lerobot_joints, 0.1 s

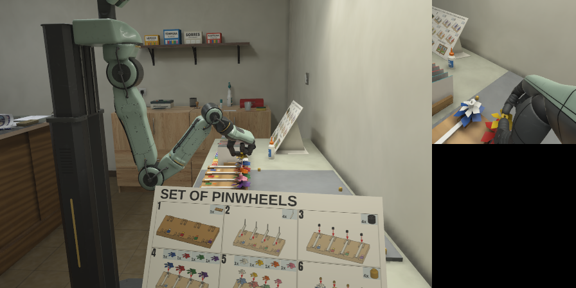R joints -3 5 136 21 -100 10, 514 136 122, 0 35 -94, 98 18 7, 1, tips 22 41 128, 25 68 131, 8 54 76, -14 51 67. Torso joints 566. Base. Camera 476 -1281 498, -5 97 -22, 100 5 -2
{"j1.pos": -2.9, "j2.pos": 5.1, "j3.pos": 136.5, "j4.pos": 21.2, "j5.pos": -99.9, "j6.pos": 10.2, "grip.pos": 1, "thumb_x.pos": 22.3, "thumb_y.pos": 40.8, "thumb_z.pos": 128.1, "index_x.pos": 24.9, "index_y.pos": 68.0, "index_z.pos": 130.7, "middle_x.pos": 8.2, "middle_y.pos": 54.3, "middle_z.pos": 75.7, "ring_x.pos": -14.2, "ring_y.pos": 51.3, "ring_z.pos": 67.0, "t1.pos": 565.9, "forward.pos": 0.0, "left.pos": 0.0, "turn_left.pos": 0.0}

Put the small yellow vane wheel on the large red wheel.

{"j1.pos": -3.6, "j2.pos": 4.6, "j3.pos": 137.0, "j4.pos": 19.3, "j5.pos": -99.3, "j6.pos": 11.7, "grip.pos": 0, "thumb_x.pos": 23.2, "thumb_y.pos": 46.1, "thumb_z.pos": 126.0, "index_x.pos": 25.8, "index_y.pos": 62.4, "index_z.pos": 128.2, "middle_x.pos": 8.3, "middle_y.pos": 53.9, "middle_z.pos": 76.0, "ring_x.pos": -14.3, "ring_y.pos": 51.3, "ring_z.pos": 66.9, "t1.pos": 565.9, "forward.pos": 0.2, "left.pos": 0.0, "turn_left.pos": 0.0}
